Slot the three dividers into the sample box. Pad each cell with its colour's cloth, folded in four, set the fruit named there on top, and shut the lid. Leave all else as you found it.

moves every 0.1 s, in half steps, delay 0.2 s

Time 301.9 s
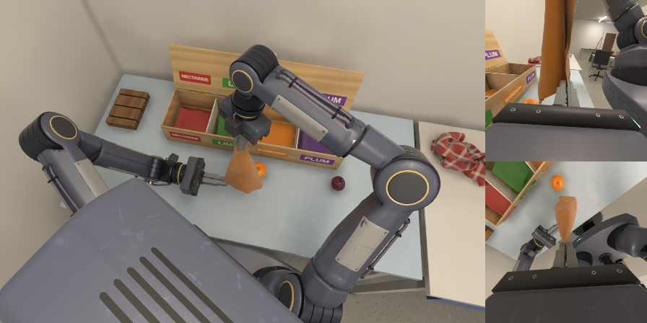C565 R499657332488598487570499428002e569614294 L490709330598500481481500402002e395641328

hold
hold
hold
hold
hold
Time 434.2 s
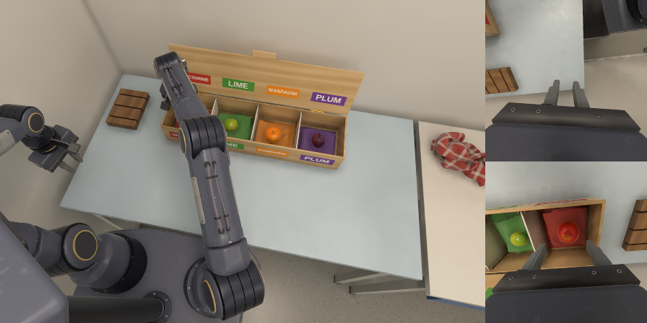C565 R450717405502599510402500519080e480641329 L381693336501600500461500408026e372597268

hold
R508488497502496499460
R512476497503490498460
R517466496503486498460
R519460497505482497500
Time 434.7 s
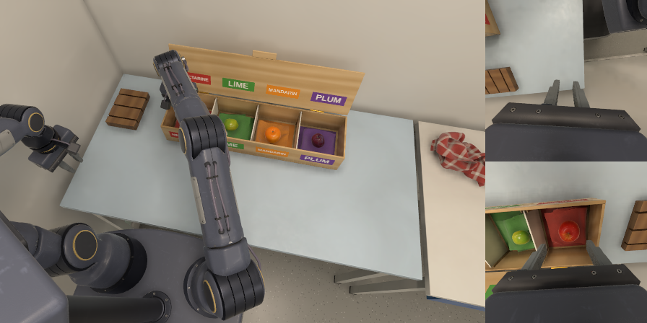C565 R451715405503599511401501516080e480639328 L381694336501600500461500408026e372597268

R525452498507478496460
R528446495507474496464
R533446495507472496500
R537446497506470494500
R537450497507472493500
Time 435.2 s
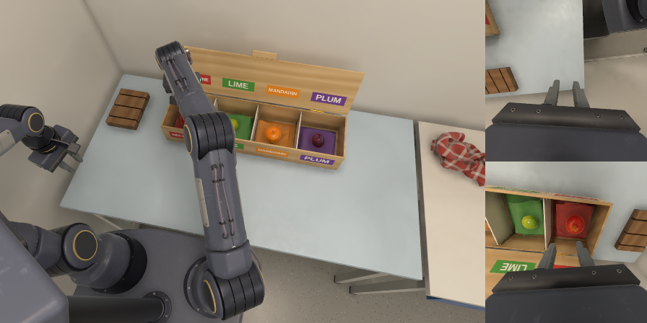C565 R458703405504598517400505494036e486629324 L381694336501600500461500408026e372597268

R539452497507470493500
R541456496506470491500
R543458500507472488500
R544458501507472488500
R544460501507472488500
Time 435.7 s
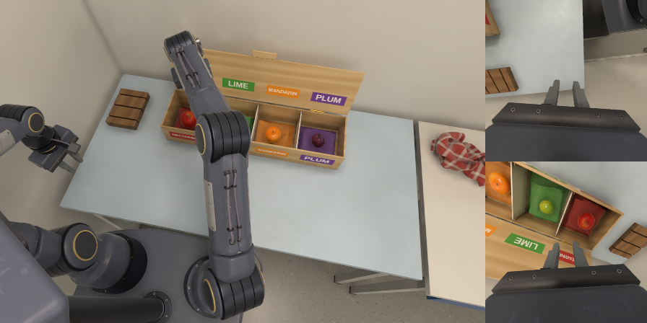C565 R468691405506597524406514468026e493622318 L381693336501600500461500408026e372597268

R547462502507470488500
R549462505507470488500
R549466505507472488500
R549466508507472488500
R552470509507472488500
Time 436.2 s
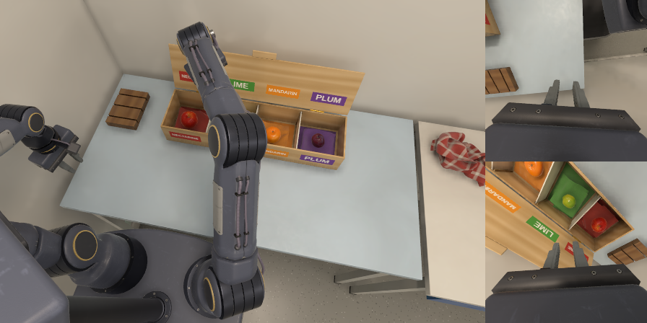C565 R480681406508594532420525446026e501617314 L381693336501600500461500408026e372597268

R550474510507472488500
R551480511507470488500
R549484512507470488500
R553488515507472488500
R553492517507472488500
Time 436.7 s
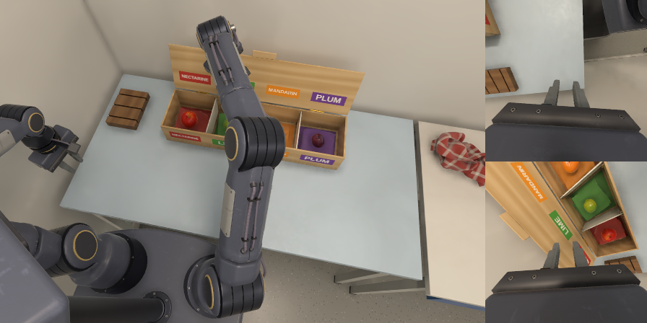C565 R493675410509591540441537428026e509615311 L381693336501600500461500408026e372597268

R556494525505472487500
R558494533506474484500
R555496538506476484500
R553496539505478487500
R549496537504480488500
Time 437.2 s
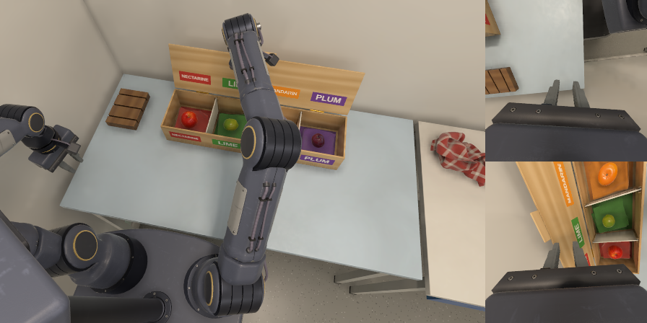C565 R508674418510588546465547419026e515618313 L381693336501600500461500408026e372597268

R542496534505482489500
R532498526504484492500
R525498519503488493500
R514498510
hold
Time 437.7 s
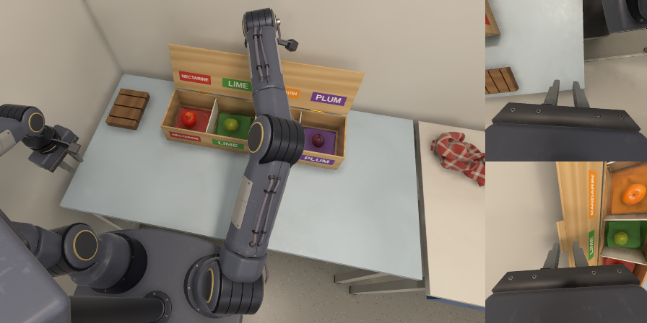C565 R518673426509586550483551416026e518626318 L381693336501600500461500408026e372597268

R501498497
hold
hold
R500502500
R501506502
R501510504
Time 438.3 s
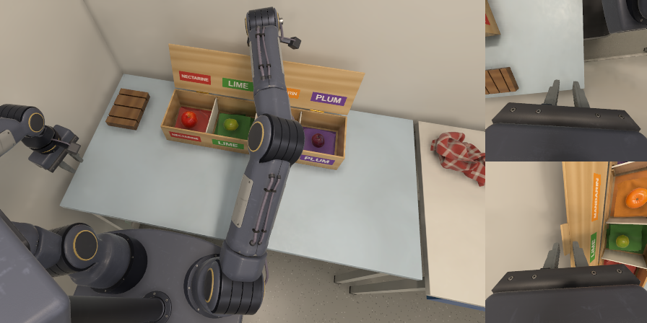C565 R519673427510586551483551416026e518626319 L381693336501600500461500408026e372597268

R502508503
R502508503
R502508503
R501508504
R501508504
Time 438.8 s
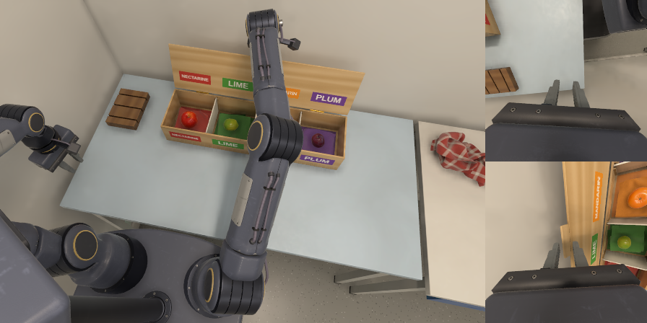C565 R519676429510586550483551416026e518628321 L381693336501600500461500408026e372597268

R502508503
R502508503502500499500
R502508503
R501508504
R502508503
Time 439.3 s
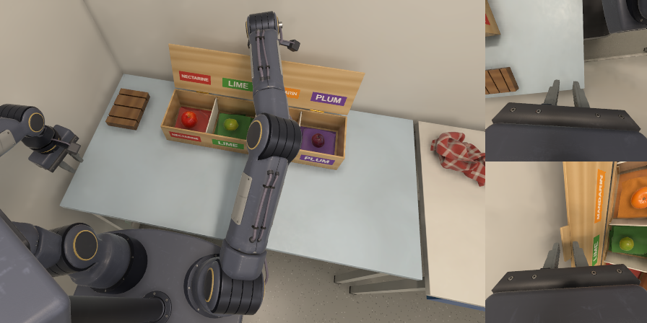C565 R519679431510585551484552416026e517630322 L381693336501600500461500408026e372597268

R501508502
R502508503
R501508504
hold
hold
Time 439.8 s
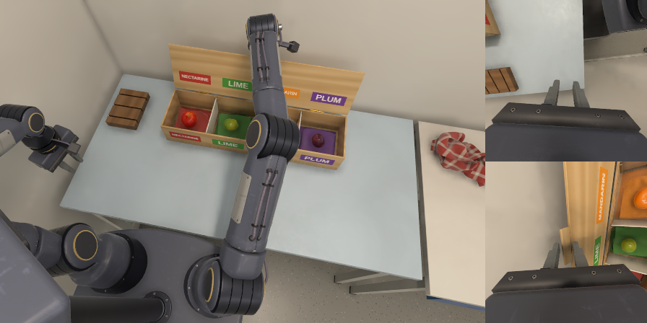C565 R520681432510585551484552416026e517633324 L381693336501600500461500408026e372597268

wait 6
R499498496
R497498492
R498496489
R498496487
R500498486
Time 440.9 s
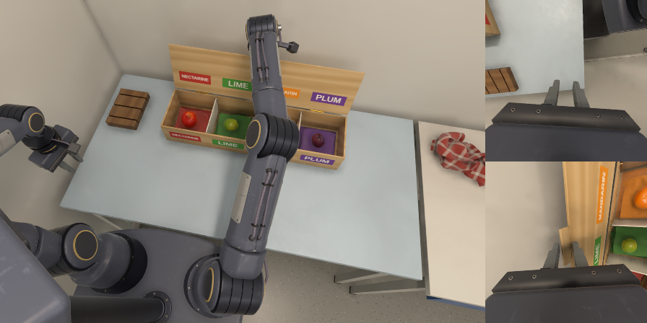C565 R519682432510585551484552416026e517631323 L381693336501600500461500408026e372597268

R499498484
R499500484
R497500485
R498500487
R498500487
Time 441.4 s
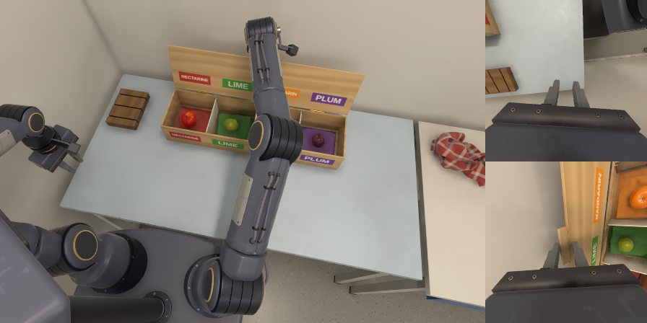C565 R519681429510585551484552416026e518628320 L381693336501600500461500408026e372597268

R498498487501500502500
R497498485
R497500485
R497500485
R498500487502500499500
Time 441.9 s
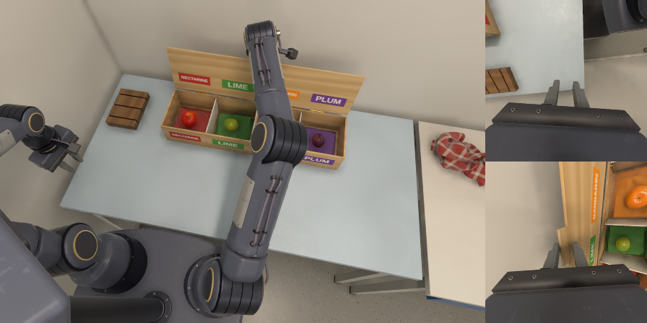C565 R518681426510585552483553417026e520624317 L381693336501600500461500408026e372597268

R498500487
R497498485
R498498487
R498498487
R500498486
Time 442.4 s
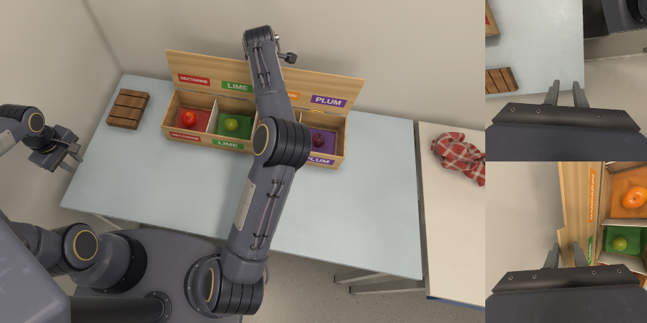C565 R517681422510585552484553417026e520621314 L381693336501600500461500408026e372597268

R499498484
R498498487
R498498487502500499500
R498498487
R497498485
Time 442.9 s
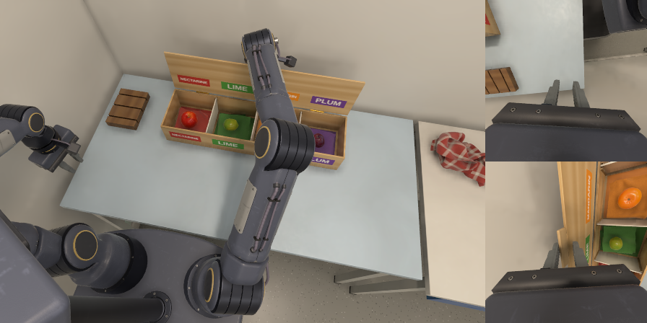C565 R517681420510585552484553417026e521619311 L381693336501600500461500408026e372597268

R498500487
R498498487
R498498487
R498498487
R498500487503500501500
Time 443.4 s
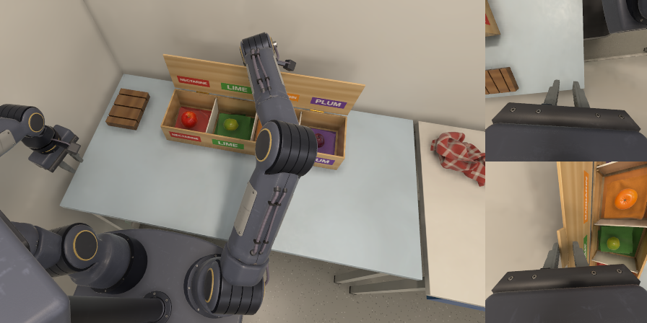C565 R516681416511584553484554417026e521616309 L381693336501600500461500408026e372597268

R498500487
R497500485
R497500485
R497500488
R497500488
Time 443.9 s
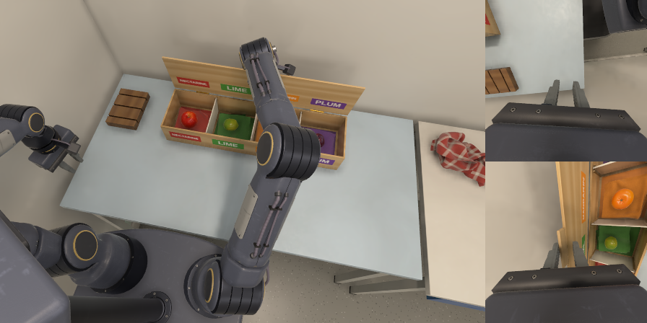C565 R516682413510584554484555418026e521614306 L381693336501600500461500408026e372597268

R498500487
R498500487
R498500487
R498500487502500499500
R500500486
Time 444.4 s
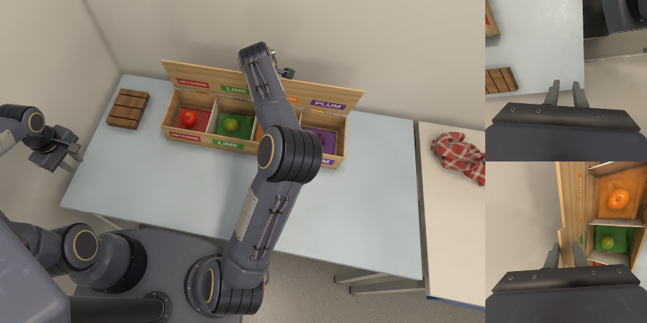C565 R515682410510584554484555418026e522613304 L381693336501600500461500408026e372597268

R498502487
R498502487
R498502487
R498500487
R498500487
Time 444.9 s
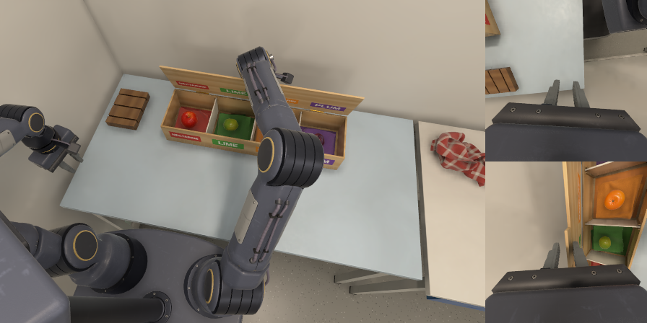C565 R514683407511583555484556418026e522611301 L381693336501600500461500408026e372597268

R498500489503500501500
R498502489
hold
hold
hold
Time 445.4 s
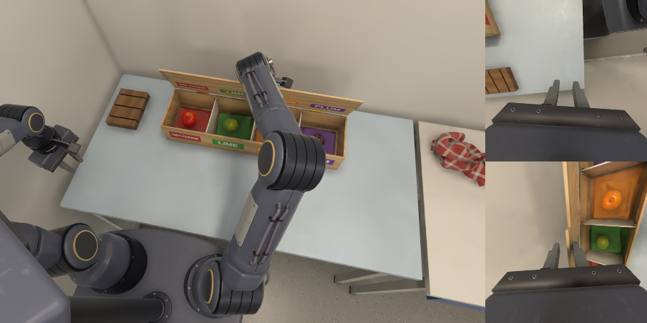C565 R514684405511583555484556419026e522609299 L381693336501600500461500408026e372597268

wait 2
R499500496
R499500491
R499502488
R500502486
R499504484
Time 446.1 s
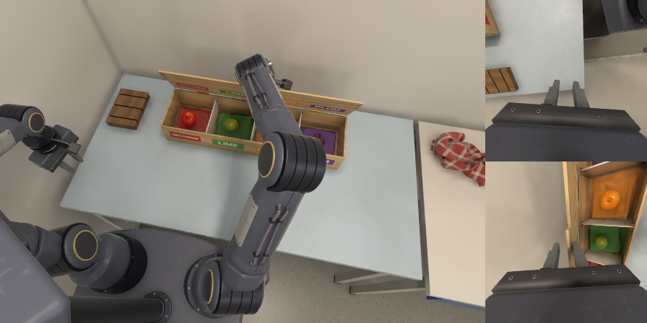C565 R514684404511583555484556419026e522609298 L381693336501600500461500408026e372597268

R498506482
R498506482502500499500
R497506481
R497508478
R497510478502500499500
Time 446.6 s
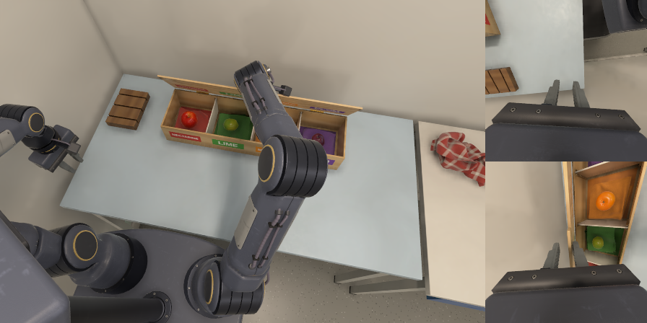C565 R513686399511582556484557419026e521607296 L381693336501600500461500408026e372597268

R497510478
R494510477
R496510476
R497512478503500501500
R497512481
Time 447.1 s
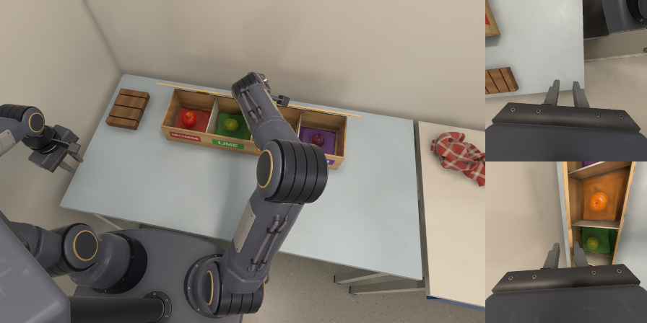C565 R512689394511582556484558420026e521605293 L381693336501600500461500408026e372597268

R495514479
R497514481502500499500
R497514481
R497514481
R497514481503500501500
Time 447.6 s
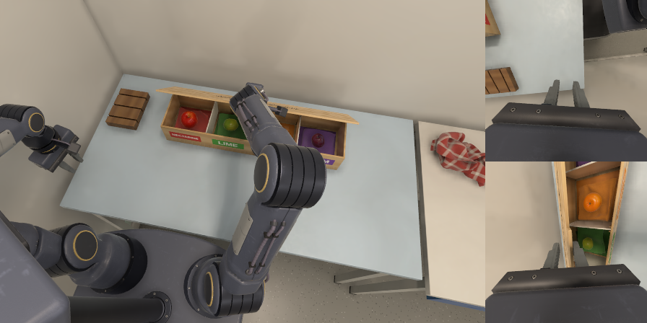C565 R511693389512581558485559421026e519604291 L381693336501600500461500408026e372597268

R498516482e499498496
R498516482
R498516482502500499500
R499516484503500498500
R499518484
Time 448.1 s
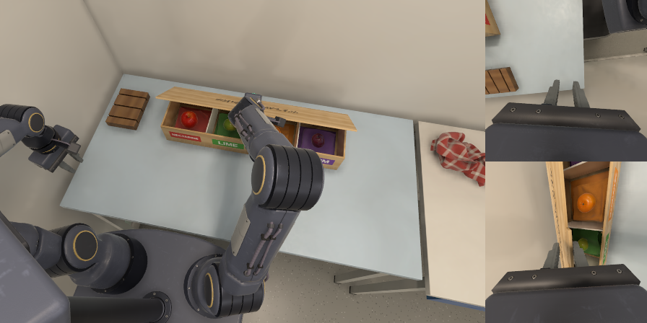C565 R510698385512580559485560422026e518603290 L381693336501600500461500408026e372597268

R497518485503500501500
R497518485
R497518485502500499500
R498518487502500499500
R498520487
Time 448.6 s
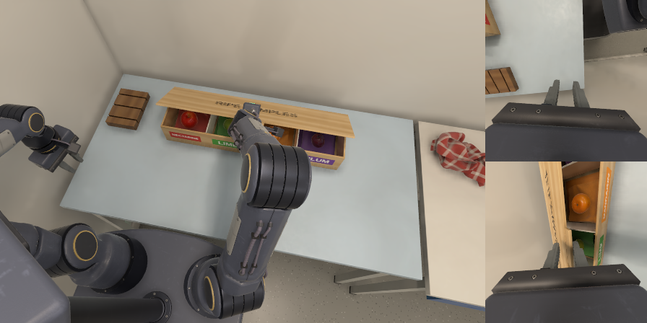C565 R510703381512578561485562423026e513602290 L381693336501600500461500408026e372597268

R499520488503500501500
R499520488e478502510
R498522487502500499500e496504512
R499522488502500499500e511508512
R500520490e519510514
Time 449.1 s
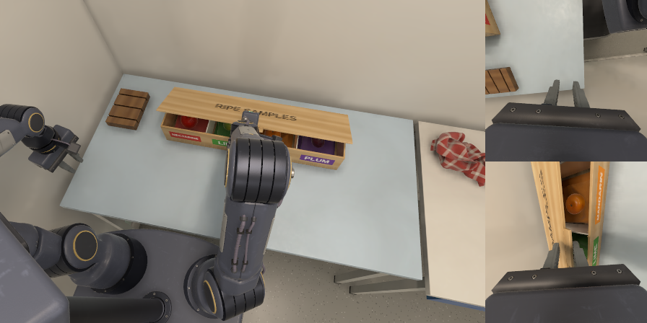C565 R509709378512577562485563424026e508602293 L381693336501600500461500408026e372597268

R499520491504500499500e523512513
R499520491e525512515
R500518493e523512513
R500516493e519510511
R500514493502500499500e515510512
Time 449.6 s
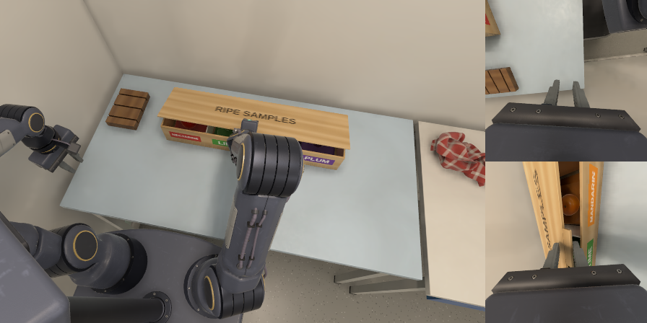C565 R509715376512576564486565425026e513605296 L381693336501600500461500408026e372597268

R498512494e513510508
R498510494503500501500e512508507
R498508494
R499506496
hold
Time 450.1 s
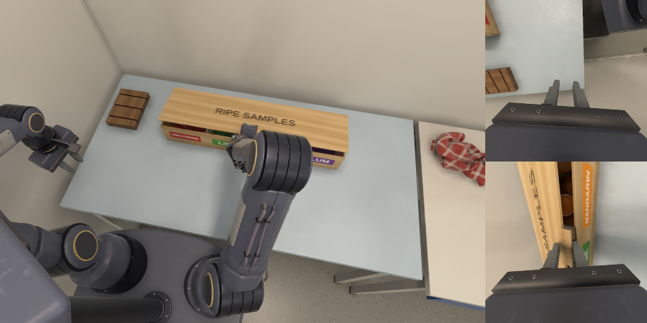C565 R508718375513575565486566426026e517608299 L381693336501600500461500408026e372597268

R501500497
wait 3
R501498497
hold
R501500497502500499500
R501502497
R499506496
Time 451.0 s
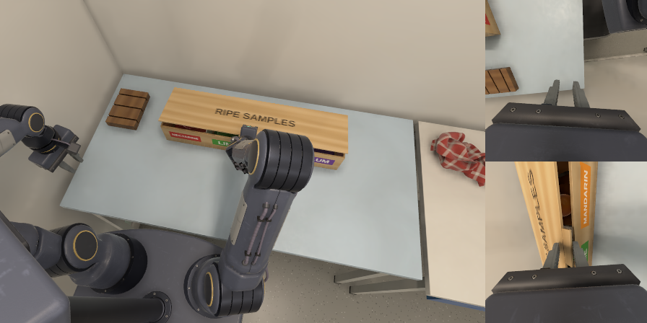C565 R508719375513575565486566426026e517608299 L381693336501600500461500408026e372597268

R499506496
R499506496
R499504496503500501500
R499506496
R499506496
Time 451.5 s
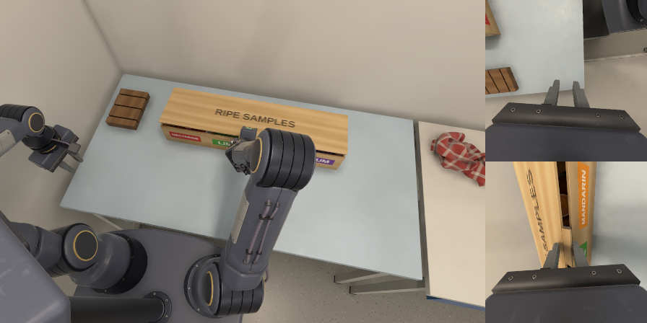C565 R508721374513575565486567427026e518609300 L381693336501600500461500408026e372597268

R501506497
R501506497
R501506497502500499500
R499504496
R499506496
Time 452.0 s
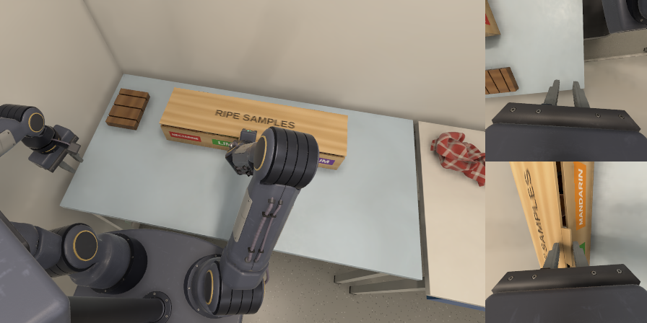C565 R508723374513574566486567427026e520611302 L381693336501600500461500408026e372597268

R501506497
R501506497
R501506497
R501506497
R501504497502500499500
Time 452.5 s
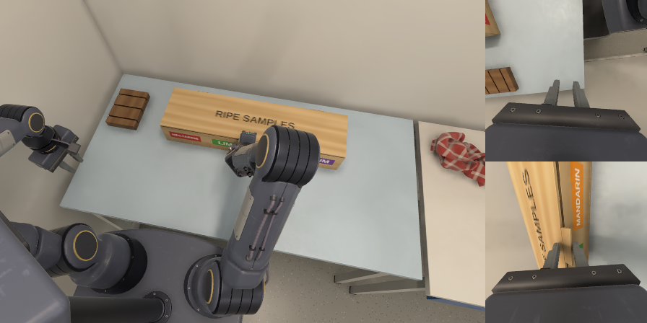C565 R508725373513574566486568428026e521613304 L381693336501600500461500408026e372597268

R501502497
R501502497
R501502497
hold
hold
